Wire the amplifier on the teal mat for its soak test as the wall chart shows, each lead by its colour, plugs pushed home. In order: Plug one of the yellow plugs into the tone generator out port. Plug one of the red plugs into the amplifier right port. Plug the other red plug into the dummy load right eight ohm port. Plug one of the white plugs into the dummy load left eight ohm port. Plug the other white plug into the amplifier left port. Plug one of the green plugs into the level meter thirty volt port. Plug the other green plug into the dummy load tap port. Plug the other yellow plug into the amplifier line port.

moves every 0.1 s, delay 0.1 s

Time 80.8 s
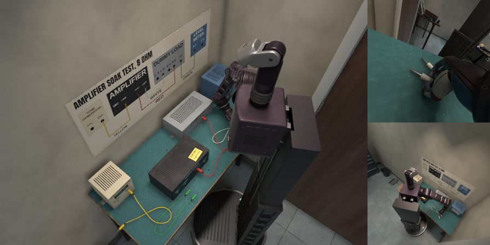C551 R575809497529596503550488414003t515528590i516550591m505537554r492534548l482534544e564709496

Rt501515493i503486492
Rt501508497i502492497
R500499499t500499500i499500500r500499501l500499501
R500498499t500497500i500502500
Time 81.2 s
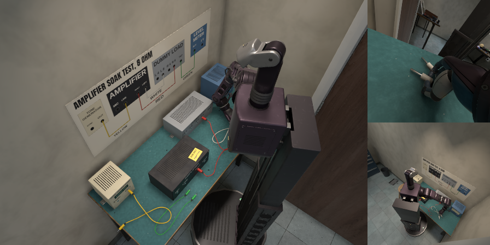C551 R575809497529596503550488414003t515528590i515550591m505538553r492535547l482535543e564709496

Rt500496501i499503500
Rt500497500
Rt500499500
Ri500502500m500499504r500500503l500500501
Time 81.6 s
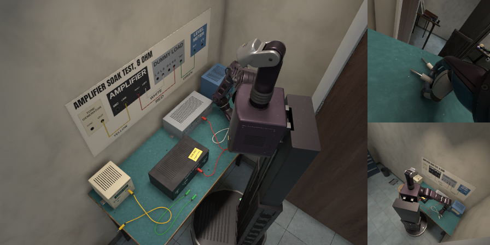C551 R575809497528596503550488414008t515525590i515553592m505538553r492534549l482534544e564709497

Rm500498506l501499503
Rt500499500m500499507r500499503
Rt500505500i501495500m500500506r500500505l501499505
Ri500495500l500500504
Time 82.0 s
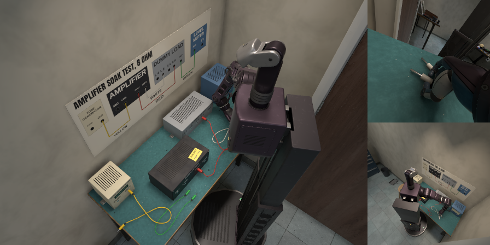C551 R575809497528596503550488415008t515525590i515555592m505536558r492534551l482533546e564709497

Rt500504500i500495500
Rt500498500i500499499
Rt500504497i501493496m500500499r499500499l500500499
Rt501511494i503488493m500500497r500500497l500500498
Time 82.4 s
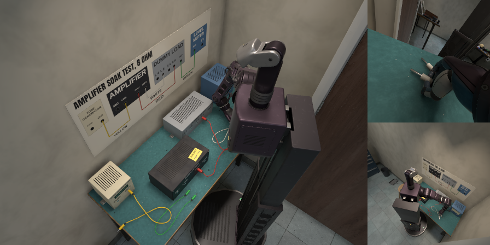C551 R575808497528596503550488415004t515527590i515551592m505536562r492534555l482533550e564709497

Rt502516491i503485491l501500498
Rm500500497l501500498
Rt502517491i500484491m500500497r500500498l501501498
R499501499r500500498
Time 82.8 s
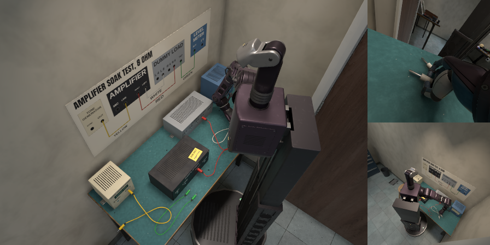C551 R575809497528596503550488415003t515528590i517550591m505536559r492534553l483533548e564709497

R499502499m500500497r500500498l500500498
Ri502484489r500500498l500500498
hold
Rm500500498r499500498l500500498
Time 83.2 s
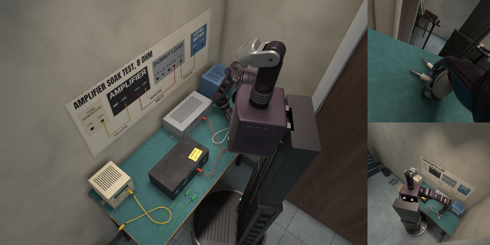C551 R575809497529596503550488414002t515528590i516550592m506537555r492534551l483533546e564709496

hold
hold
R500496499i502484490m500501499r500501499l500501499
R500490499e501488506
R500483499e501482510
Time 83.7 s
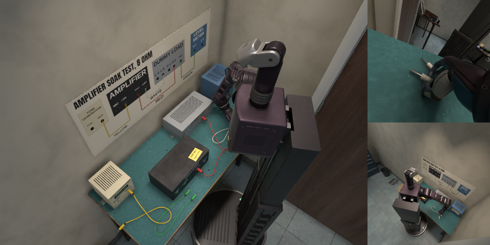C551 R575808497528596503551488415002t515528590i516550592m506537553r492534548l482534544e564707498

R499480498
R499481498r500501499l500501499
R500484499
R500491499
